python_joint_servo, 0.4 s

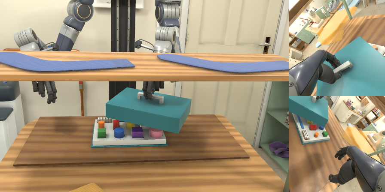R joints 65 31 -43 102 51 -95 -39, 454 -311 151, 0 0 -100, 82 57 0, 59, tips 15 10 125, 24 83 126, 6 84 126, -10 41 66, -21 39 59. L joints 11 33 -30 100 19 -91 1, 520 78 181, 0 0 -100, -90 43 0, 11, tips 15 -33 124, 24 -58 125, 7 -59 125, -10 -43 56, -22 -42 51. Torso joints 689. Base. Camera 1468 -67 541, -93 12 -35, 11 99 4
right.servo_j([1.136, 0.532, -0.755, 1.775, 0.882, -1.652, -0.673])
right.gripper.move(0.059)
right.move_thumb(0.015, 0.010, 0.125)
right.move_index(0.024, 0.083, 0.126)
right.move_middle(0.006, 0.084, 0.126)
right.move_ring(-0.010, 0.041, 0.066)
right.move_little(-0.021, 0.039, 0.059)
left.servo_j([0.200, 0.582, -0.523, 1.752, 0.339, -1.593, 0.023])
left.gripper.move(0.011)
left.move_thumb(0.015, -0.033, 0.124)
left.move_index(0.024, -0.058, 0.125)
left.move_middle(0.007, -0.059, 0.125)
left.move_ring(-0.010, -0.043, 0.056)
left.move_little(-0.022, -0.042, 0.051)
torso.move(0.689)
base.move(0.000, 0.000, 0.000)

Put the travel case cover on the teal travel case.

right.move_index(0.024, 0.084, 0.126)
right.move_little(-0.021, 0.039, 0.060)
left.servo_j([-0.004, 0.569, -0.583, 1.724, 0.034, -1.617, 0.467])
left.gripper.move(0.000)
left.move_thumb(0.017, -0.052, 0.117)
left.move_index(0.022, -0.047, 0.121)
left.move_middle(0.006, -0.050, 0.121)
left.move_ring(-0.010, -0.042, 0.056)
left.move_little(-0.021, -0.041, 0.051)
